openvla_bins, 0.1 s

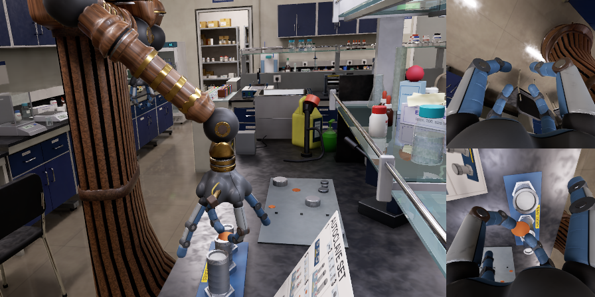R 7 219 917, 4 96 28, -54 -21 82, 32, tips 0 -25 163, 122 0 174, 0 26 163, -126 0 173. L -469 -260 2161, 4 96 28, 92 7 -38, 60, tips 0 40 179, 39 0 178, 0 -39 178, -39 0 178. Base. Camera 606, -4 -96 -27

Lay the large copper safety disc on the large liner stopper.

123 132 118 127 130 128 22 128 128 128 128 128 128 128 128 128 128 128 128 128 128 128 128 128 128 78 128 128 128 128 128 128 128 128 128 128 128 128 128 128 128
